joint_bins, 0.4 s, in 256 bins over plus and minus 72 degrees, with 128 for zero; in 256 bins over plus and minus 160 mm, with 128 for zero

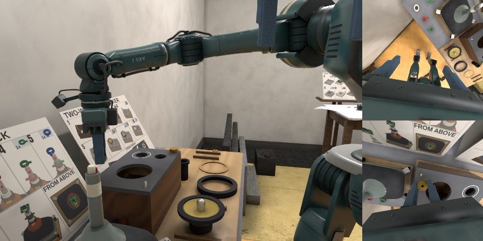R joints 82 34 -91 59 -92 82 -143, 593 -277 196, 0 1 -100, -21 -98 -1, 25. L joints 111 34 -84 104 -69 103 -107, 401 113 444, 0 0 -100, 0 -100 0, 110. Torso joints 488. Base. Camera 630 328 417, -36 -90 -23, -93 38 -1

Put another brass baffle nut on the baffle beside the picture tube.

128 124 129 120 128 127 116 0 128 128 128 128 128 128 128 255 128 128 128 128
